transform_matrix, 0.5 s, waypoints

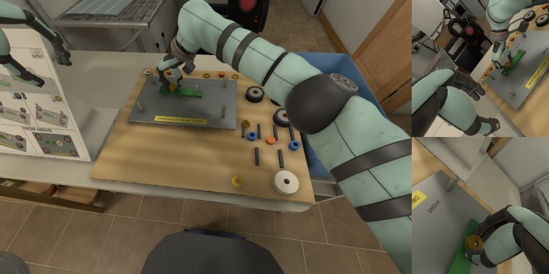R 604 178 57, 1 -1 -100, 18 98 -1, 20, tips 12 21 104, 18 54 105, 3 54 105. L 418 299 243, 0 0 -100, -98 17 0, 42, tips 12 -12 104, 17 -66 105, 3 -67 105. Base. Head 7 42. Camera 223 13 394, 51 9 -85, 12 -99 -3
right matrix: -0.984 0.179 0.005 0.604 0.179 0.984 -0.007 0.178 -0.006 -0.006 -1.000 0.057; gripper: 0.020; thumb: 0.012 0.021 0.104; index: 0.018 0.054 0.105; middle: 0.003 0.054 0.105
left matrix: -0.175 -0.985 -0.002 0.418 -0.985 0.175 0.000 0.299 0.000 0.002 -1.000 0.243; gripper: 0.042; thumb: 0.012 -0.012 0.104; index: 0.017 -0.066 0.105; middle: 0.003 -0.067 0.105
base: 0.000 0.000 0.000
head: 0.127 0.730

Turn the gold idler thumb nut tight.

right matrix: -0.397 0.918 0.000 0.603 0.918 0.397 0.000 0.178 0.000 0.000 -1.000 0.058; gripper: 0.005; thumb: 0.014 0.039 0.100; index: 0.017 0.045 0.102; middle: 0.003 0.049 0.103
left matrix: -0.175 -0.985 -0.002 0.418 -0.985 0.175 0.001 0.299 -0.001 0.002 -1.000 0.243
